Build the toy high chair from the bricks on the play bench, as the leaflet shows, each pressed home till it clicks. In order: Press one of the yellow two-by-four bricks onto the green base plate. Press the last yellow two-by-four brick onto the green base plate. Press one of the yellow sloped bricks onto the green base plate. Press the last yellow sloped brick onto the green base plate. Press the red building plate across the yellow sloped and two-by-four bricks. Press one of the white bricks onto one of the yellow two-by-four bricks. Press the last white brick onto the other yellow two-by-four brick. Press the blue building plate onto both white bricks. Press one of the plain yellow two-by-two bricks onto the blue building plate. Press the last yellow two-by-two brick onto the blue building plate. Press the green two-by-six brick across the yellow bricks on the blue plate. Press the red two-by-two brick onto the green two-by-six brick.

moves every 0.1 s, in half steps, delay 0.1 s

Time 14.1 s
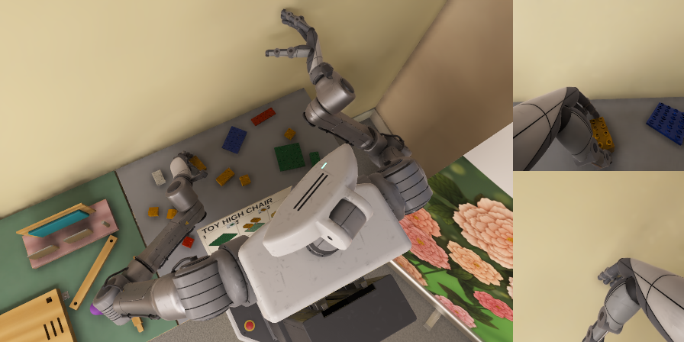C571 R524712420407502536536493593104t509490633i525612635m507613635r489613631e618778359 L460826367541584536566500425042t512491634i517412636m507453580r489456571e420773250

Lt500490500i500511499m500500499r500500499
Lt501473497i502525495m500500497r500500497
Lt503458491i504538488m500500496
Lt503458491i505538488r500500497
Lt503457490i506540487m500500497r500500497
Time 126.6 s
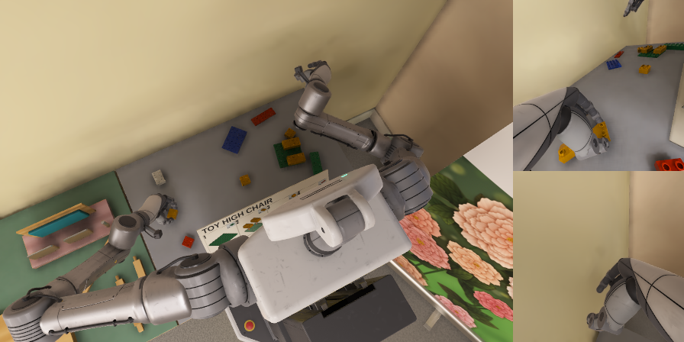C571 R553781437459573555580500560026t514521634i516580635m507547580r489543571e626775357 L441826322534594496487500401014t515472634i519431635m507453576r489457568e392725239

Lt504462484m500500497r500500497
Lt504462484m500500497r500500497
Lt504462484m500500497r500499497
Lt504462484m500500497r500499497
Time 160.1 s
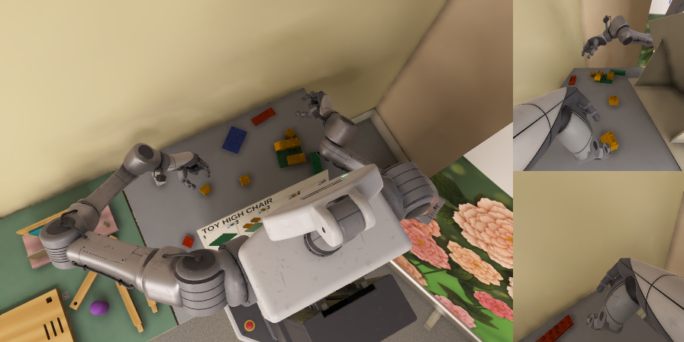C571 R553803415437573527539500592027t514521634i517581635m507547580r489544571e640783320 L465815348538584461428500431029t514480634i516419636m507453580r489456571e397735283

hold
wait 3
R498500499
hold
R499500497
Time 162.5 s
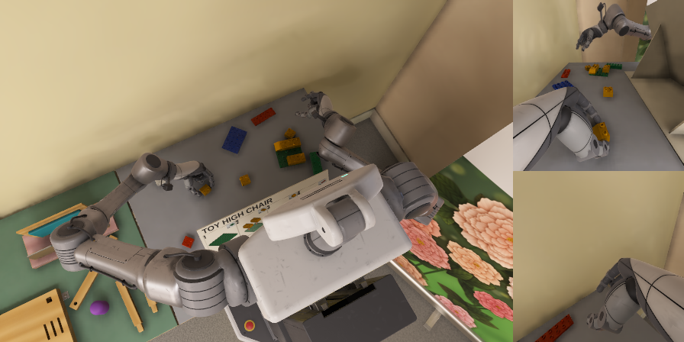C571 R553803415437573527539500592027t514521634i517581635m507547580r489544571e639783320 L468826344537584460427500432022t514476634i517423636m507453580r489456571e400742282

Lt501496500i500505500
Lt501496500i500505500
Lt500501500i500501500
Lt501486497i502515496m500500499r500500499
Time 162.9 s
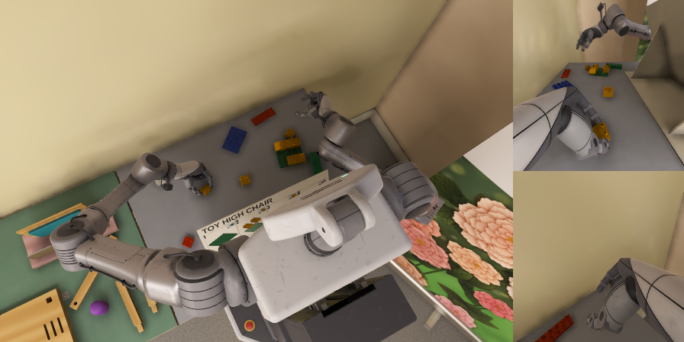C571 R553803415437573527539500592027t514521634i517581635m507547580r489544571e639783320 L468826344537584460427500432017t515473634i517427636m507453580r489456571e400742282

Lt503471490i505529489m500500496r500500497
Lt504460483i506537482
Lt504462484m500500497r500500497
Lt505462484i503538481m500500497r500500497
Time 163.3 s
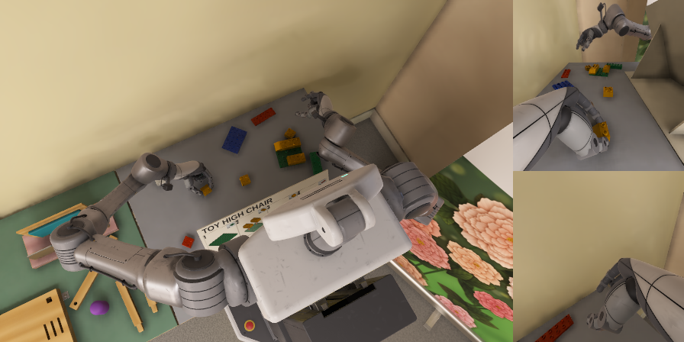C571 R553803415437573527539500592027t514521634i517581635m507547580r489544571e639783320 L468826344537584460427500432013t515470634i520430635m507453576r489456568e400742282

Lt505462484m500500497r500500497
Lt505462484m500500497r500500497
L500494500t505462483i507537482m500500497r500499497
L490468511t505462483m500500497r500499497
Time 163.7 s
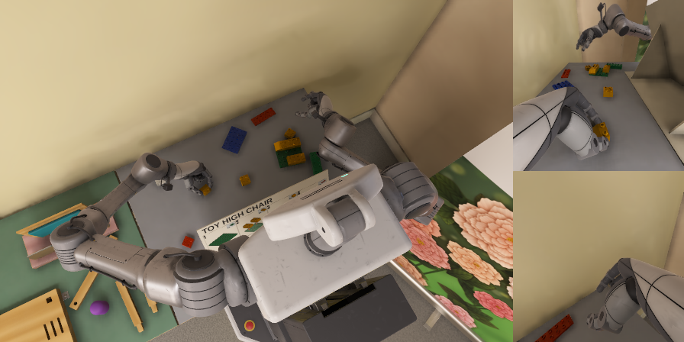C571 R553803415437573527539500592027t514521634i517581635m507547580r489544571e639783320 L468826344537584460427500432013t515471634i517430635m507452573r489456564e400742282

L479438521502498501500t505462483m500500497r500499497
L469422522500496500500t504462484m500500497r500499498
R501498498 L465422516498492499500t504462484m500499498
L456430507499482497500t504462484r500498499
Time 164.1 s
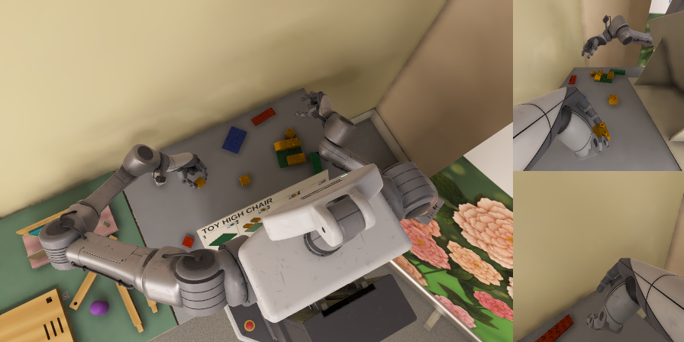C571 R553804415437573527539500592027t514521634i517581635m507547580r489544571e639783320 L463813348538584461428500430013t515471634i516430635m507452569r489455561e397735282

L450438497497474496500t504462484
L446448491497472496500t504462484
L449454490497470496500t504462484
L454460490497470496500t504462484
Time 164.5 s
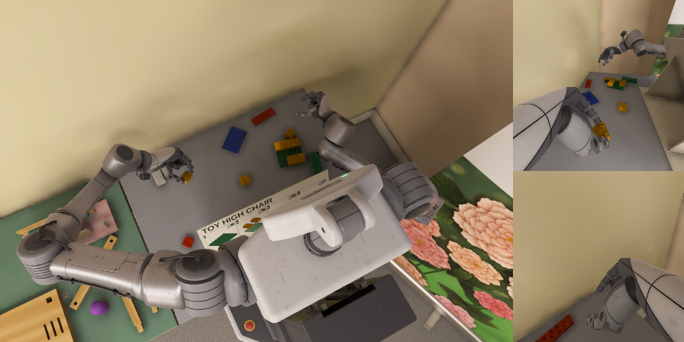C571 R553803415437573527539500592027t514521634i517581635m507547580r489544571e639783320 L453801348546583467442500419014t515471634i516430635m507452568r489453560e392726273

L455460491498470495500t504462484
L456462489498470495500t504462484
L459464488497470496500t504462484
L461466489499470497500t504462484
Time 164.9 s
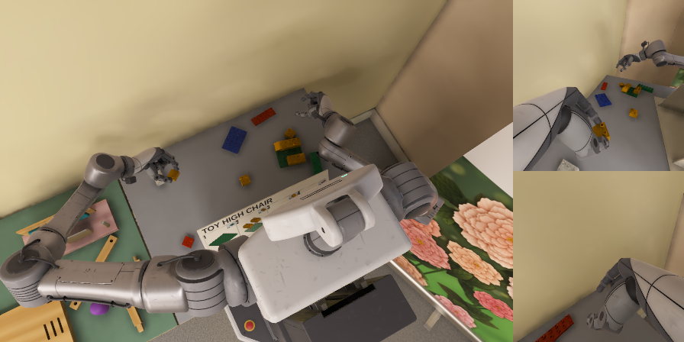C571 R553803415437573527539500592027t514521634i517581635m507547580r489544571e639783320 L444793347555581477462500408014t515471634i516430635m507452568r489453560e389719261

L461466489500470496500t504462484
L461466489500470496500t504462484
L462466487500472496500t504462484
L461466489500472496500t504462484
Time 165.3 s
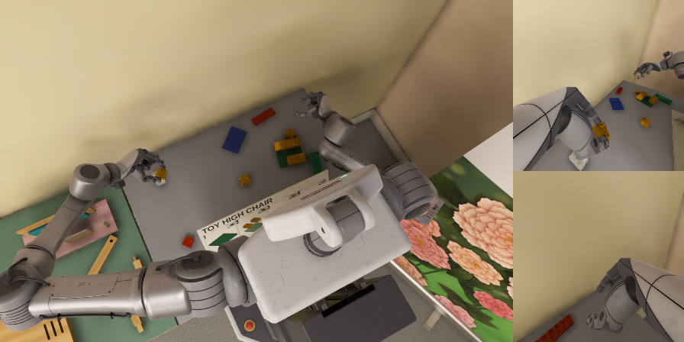C571 R553803415437573527539500592027t514521634i517581635m507547580r489544571e639783320 L435786345560579490483500402014t515471634i516430635m507452568r489453560e388713250

L461466489500470496500t503462484
L462466487500470496500t503462484
L460466487500470496500t503462484
L457464487500470496500t503462484
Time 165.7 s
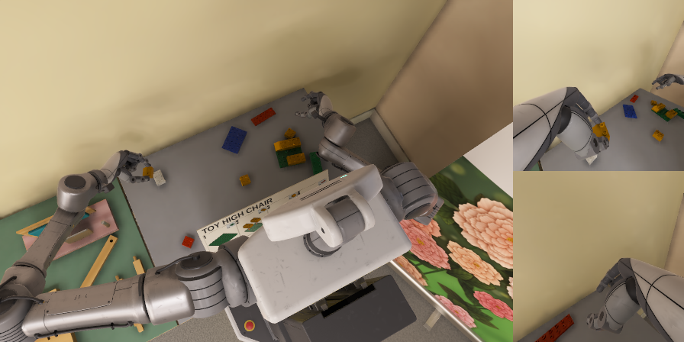C571 R553803415437573527539500592027t514521634i517581635m507547580r489544571e639783320 L426779343564577503504500400014t515471634i516430635m507452568r489453560e388706240

L454460488500468496500t503462484
L449456486500466496500t503462484
L444452483503464495500t503462484
L454456486502466496500t503462484
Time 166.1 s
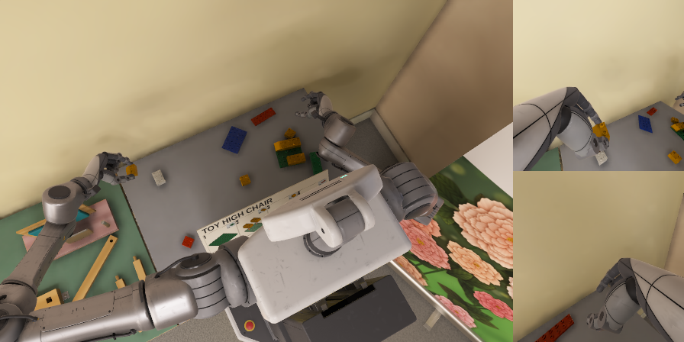C571 R553803415437573527539500592027t514521634i517581635m507547580r489544571e639783320 L415770342564575518528500404014t515471634i516430635m507452568r489453560e390699231

L477468493502472496500t503462484
L528494507501484498500t503462484
L576520518499496502500t503462484
L605532523t503462484
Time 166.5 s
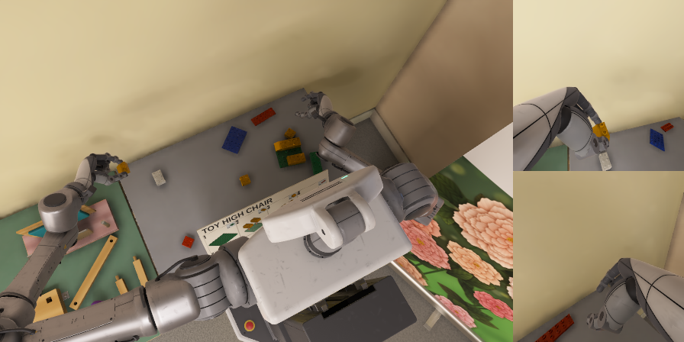C571 R553803415437573527539500592027t514521634i517581635m507547580r489544571e639783320 L415767342561573529543500410014t515471634i516430635m507452568r489453560e392694225

L609534523498502504500t503462484
L607534523498502504500t503462484
L606534522498504504500t503462484
L606534522497504505500t503462484e486536580
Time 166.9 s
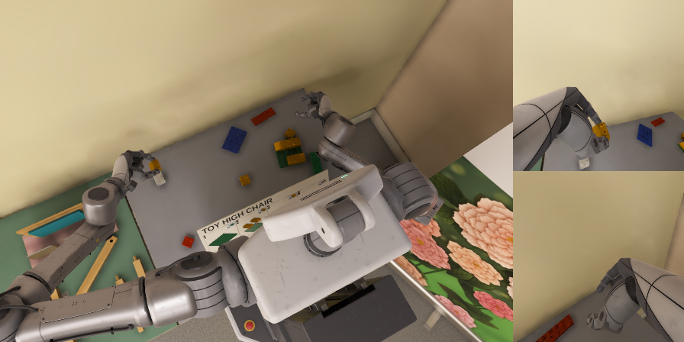C571 R553803415438573527539500592027t514521634i517581635m507547580r489544571e639783320 L437774347560575527542500409014t515471634i516430635m507452568r489453560e389699235

L605534523497504505500t502462484e490544587
L605534523497504505500t502462484e494550589
L606536522t502462484e503562593
L606532522497504505500t502462484e510564597
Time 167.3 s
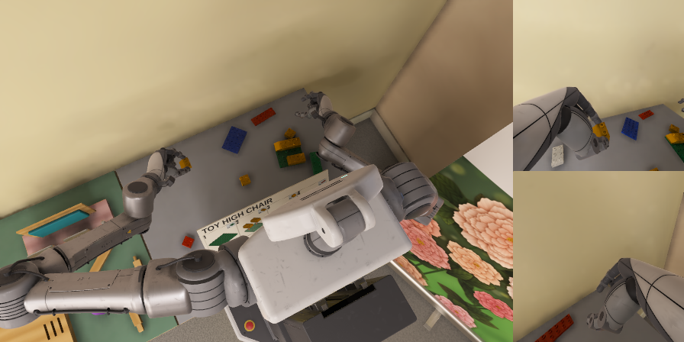C571 R553803415438573527539500592027t514521634i517581635m507547580r489544571e639783320 L458782352558577524540499408014t515471634i516430635m507452568r489453560e387709252

L606534522497504505500t502462484i507538482e520572599
L603534523497504505500t502462484e529572602
L605534523497502505500t502462484e537574601
L605534523497502505500t502462484e547572602
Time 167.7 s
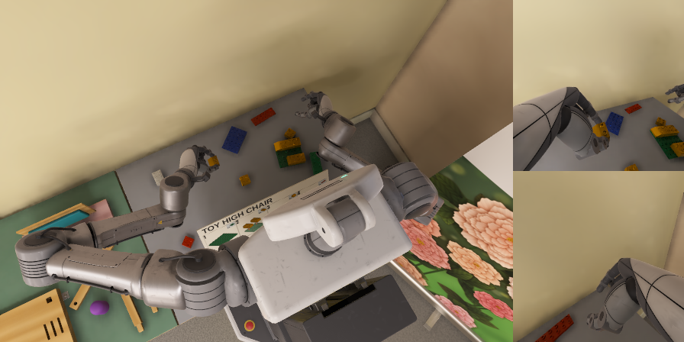C571 R553803415438573527539500592027t514521634i517581635m507547580r489544571e639783320 L480790357556580522537499407014t515470634i517430635m507452568r489453560e391723272

L604534521497502505500t502462484e555568599
L603534523497504505500t502462484e562564594
L603534523t502462484e571564587
L603536523498502504500t502462484e578560582
